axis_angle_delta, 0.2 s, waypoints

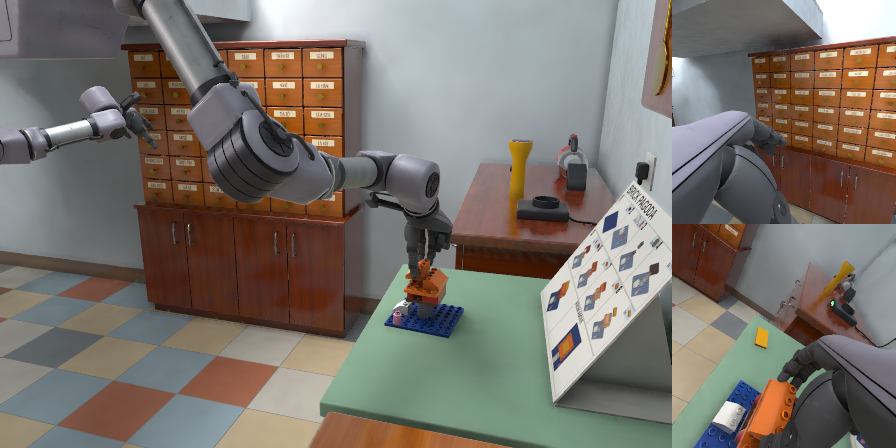R 436 -473 113, 2 2 -100, 99 17 2, 57, tips 14 12 124, 24 84 125, 5 84 125, -12 42 56, -28 40 51. L 511 436 293, 66 -9 -75, -46 -83 -30, 96, tips 15 12 123, 26 -105 124, 5 -106 125, -16 -106 122, -40 -102 103. Base. Camera -474 -919 496, 78 55 -29, 58 -82 -1

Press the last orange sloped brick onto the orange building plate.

right position: 0.0 -0.1 -0.7; rotation: -0.77 -0.63 -0.08 0.1; gripper: 4.2; thumb: 0.4 3.7 -0.9; index: -0.2 -2.2 -0.3; middle: 0.0 -2.0 -0.5; ring: 0.0 0.0 0.0; little: 0.0 -0.1 0.1
left position: 0.0 0.0 0.0
base: 0.0 0.0 0.0
